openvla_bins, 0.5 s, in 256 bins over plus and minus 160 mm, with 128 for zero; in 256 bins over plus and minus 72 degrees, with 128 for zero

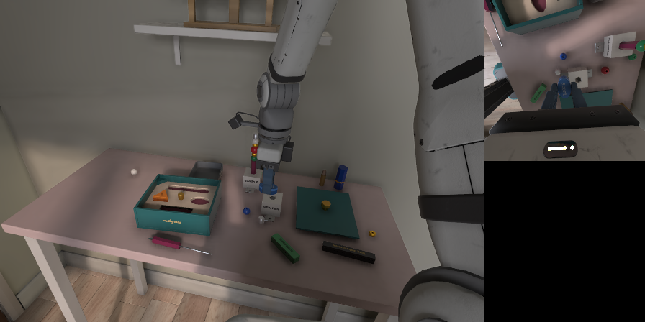R 63 56 636, -4 86 51, 26 -48 84, 26. Base. Camera 468, 4 -86 -50

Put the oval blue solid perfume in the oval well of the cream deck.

32 115 127 128 117 121 57 128 128 128
